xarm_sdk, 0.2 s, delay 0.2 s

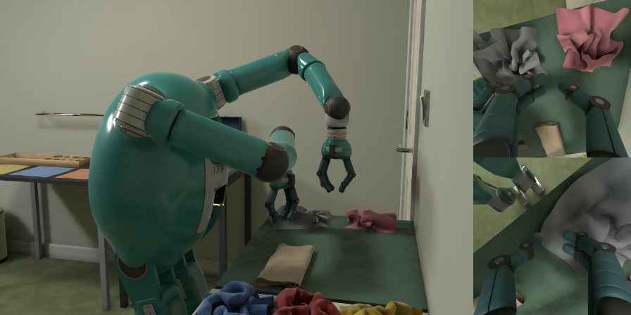R 285 133 854, 0 -1 -100, 53 85 -1, 33, tips 0 -25 145, 12 24 147, -12 24 146. L 439 183 941, 1 0 -100, 97 -26 1, 17, tips 0 18 145, 12 -17 146, -12 -17 147. Base. Camera 572 -1354 1299, -27 95 -17, 96 27 -1
right.set_servo_cartesian([285.2, 133.2, 854.4, -179.4, 0.0, 148.2])
right.set_gripper_position(220)
right.move_thumb(0.0, -25.5, 145.2)
right.move_index(11.5, 24.5, 146.7)
right.move_middle(-11.5, 23.9, 146.4)
left.set_servo_cartesian([438.7, 183.3, 940.9, 179.5, -0.2, 74.9])
left.set_gripper_position(117)
left.move_thumb(0.0, 17.7, 145.1)
left.move_index(11.5, -16.7, 146.5)
left.move_middle(-11.5, -16.9, 146.6)
base.move(0.0, 0.0, 0.0)

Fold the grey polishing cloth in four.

right.set_servo_cartesian([285.7, 135.4, 837.7, -179.4, -0.1, 147.9])
right.set_gripper_position(219)
right.move_thumb(0.0, -26.0, 145.1)
right.move_index(11.5, 24.4, 146.8)
right.move_middle(-11.5, 24.4, 146.4)
left.set_servo_cartesian([438.7, 183.1, 940.9, 179.5, -0.2, 74.9])
left.set_gripper_position(120)
left.move_thumb(0.0, 18.0, 145.2)
left.move_index(11.5, -17.4, 146.9)
left.move_middle(-11.5, -16.6, 146.7)
base.move(-0.1, -0.1, 0.0)
